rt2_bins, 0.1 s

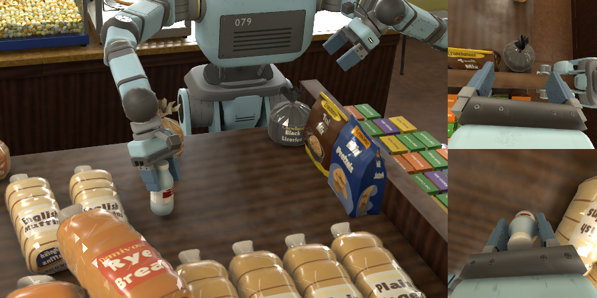R 867 -497 100, 35 20 -91, 50 -87 0, 50. L 597 28 233, -6 -74 -67, -100 8 0, 94. Camera 2099 -783 941, -81 28 -51, 30 95 4

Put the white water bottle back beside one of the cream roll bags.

0 114 124 128 128 128 128 126 128 129 128 128 128 128 1
